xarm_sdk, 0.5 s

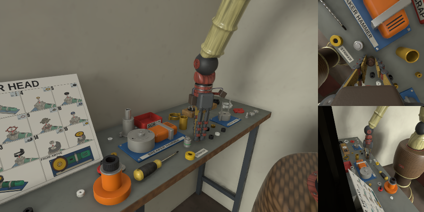R 441 -279 30, 0 0 -100, 70 -71 0, 26. Camera 212 401 411, 49 -80 -36, -85 -53 3
arm.set_servo_cartesian([441.3, -279.1, 30.0, -179.9, -0.1, 44.5])
arm.set_gripper_position(169)

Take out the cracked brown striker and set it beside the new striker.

arm.set_servo_cartesian([441.4, -279.7, 30.2, -179.8, -0.2, 44.5])
arm.set_gripper_position(241)
